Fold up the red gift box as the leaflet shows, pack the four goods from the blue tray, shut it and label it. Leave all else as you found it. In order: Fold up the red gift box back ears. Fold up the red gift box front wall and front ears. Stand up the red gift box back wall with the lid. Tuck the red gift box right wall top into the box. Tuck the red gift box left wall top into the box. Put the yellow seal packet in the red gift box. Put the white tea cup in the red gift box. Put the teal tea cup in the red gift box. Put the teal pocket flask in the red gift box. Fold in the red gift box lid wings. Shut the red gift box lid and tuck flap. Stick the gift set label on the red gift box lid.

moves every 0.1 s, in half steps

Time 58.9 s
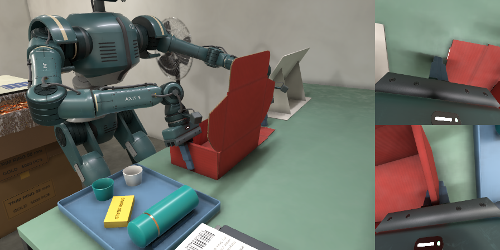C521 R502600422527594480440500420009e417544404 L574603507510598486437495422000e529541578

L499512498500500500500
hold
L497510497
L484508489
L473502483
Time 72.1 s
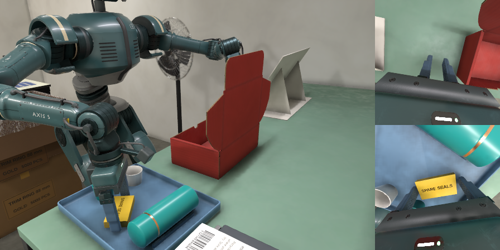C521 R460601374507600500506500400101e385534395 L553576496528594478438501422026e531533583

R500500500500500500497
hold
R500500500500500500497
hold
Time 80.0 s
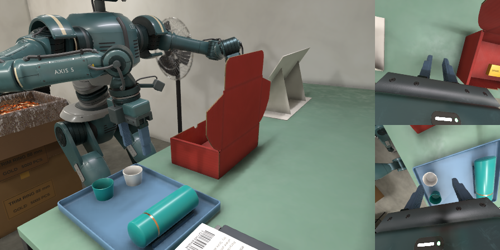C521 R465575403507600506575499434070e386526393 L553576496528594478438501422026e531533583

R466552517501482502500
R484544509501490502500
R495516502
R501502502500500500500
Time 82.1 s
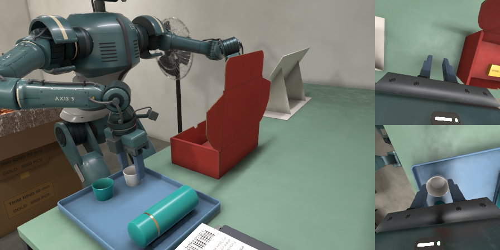C521 R461595407505600507580500440050e384532395 L553576496528594478438501422026e531533583

R509416496
R531404486
R558416477
R581436476
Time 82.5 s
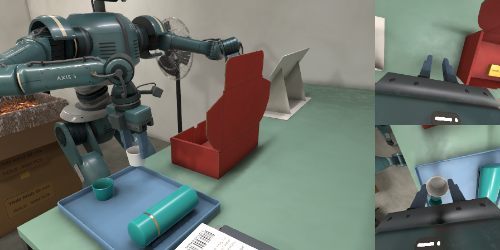C521 R466580405505600507580500440050e390527394 L553576496528594478438501422026e531533583

R592450486
R591468519e594486511
R585482555e588490516
R576494580e581496521
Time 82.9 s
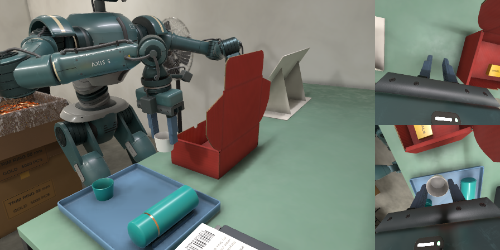C521 R486571407505600507580500440050e409525396 L553576496528594478438501422026e531533583

R568500590
R564504592
R562504593502500499500
R562504593
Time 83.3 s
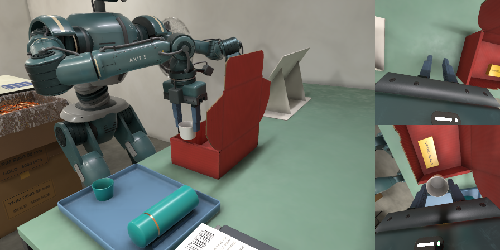C521 R500571426505600507580500440050e425526402 L553576496528594478438501422026e531533583

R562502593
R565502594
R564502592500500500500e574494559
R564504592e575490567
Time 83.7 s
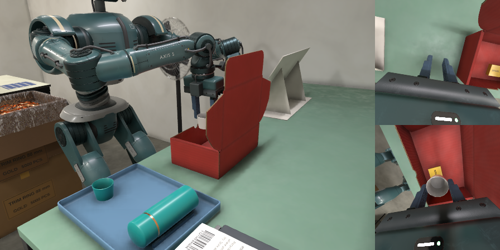C521 R513571446505600507580500440050e441526413 L553576496528594478438501422026e531533583

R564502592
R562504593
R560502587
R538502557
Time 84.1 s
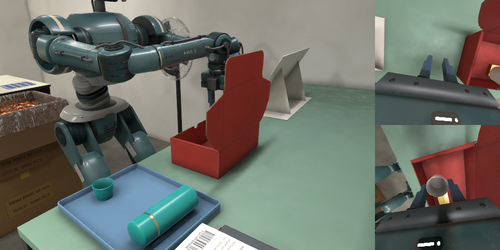C521 R526572465505600507580500440050e455525430 L553576496528594478438501422026e531533583

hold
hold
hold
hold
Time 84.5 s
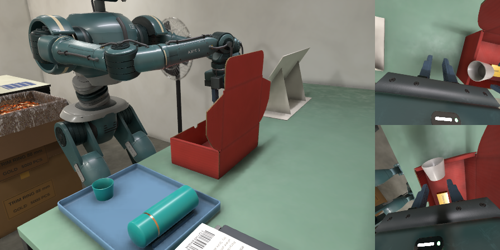C521 R528572467505600507580500440046e457524432 L553576496528594478438501422026e531533583

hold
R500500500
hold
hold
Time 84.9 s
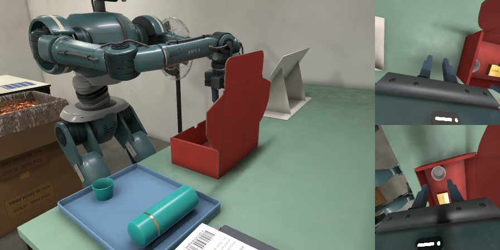C521 R528572468505600507580500440046e457524432 L553576496528594478438501422026e531533583

R504528500500498500520
R508556503
R508572503500498500500
R508570503500498500500
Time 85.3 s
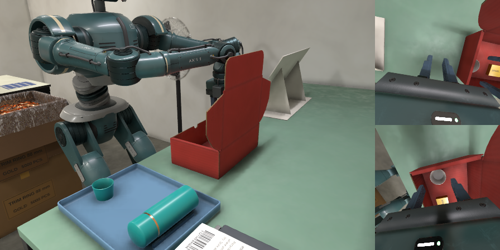C521 R529581468505600507580500441066e457529434 L553576496528594478438501422026e531533583

R507562501
R505554502
R503550503
R501546502
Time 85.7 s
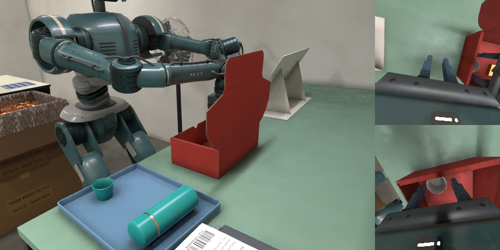C521 R530592468505600507581500441066e457535437 L553576496528594478438501422026e531533583

R500528500
hold
R500500500
R500500500500500500479
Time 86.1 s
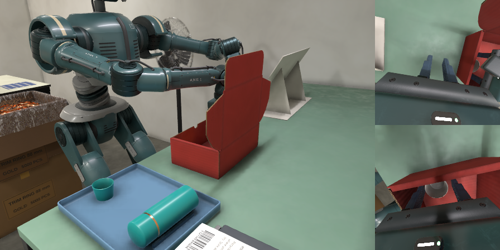C521 R530597469505600507581500441066e457537438 L553576496528594478438501422026e531533583

hold
hold
hold
R500498500
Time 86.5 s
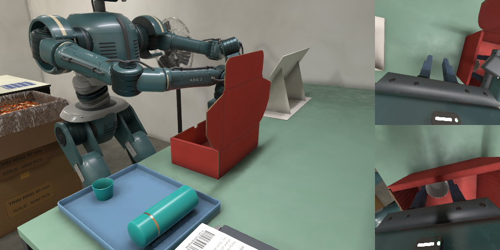C521 R530597469505600507581500441050e457537438 L553576496528594478438501422026e531533583

R497496499
R492496497500500500492
R489498494
R490502493500500500510
